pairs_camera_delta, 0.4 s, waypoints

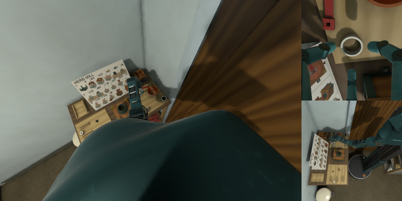R -123 -85 930, 0 45 89, -5 89 -45, 66, tips 0 -41 152, 36 21 153, -36 21 152. Base. Camera 1662, 0 -45 -89

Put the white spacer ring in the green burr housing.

position x=+0 y=+19 z=+37 rotation rx=+0.3 ry=+0.0 rz=+0.0 grip=+1 thumb thumb_x=+0 thumb_y=+0 thumb_z=+0 index index_x=+0 index_y=+0 index_z=+0 middle middle_x=+0 middle_y=+0 middle_z=+0 | base forward=+0 left=+0 turn_left=+0.0
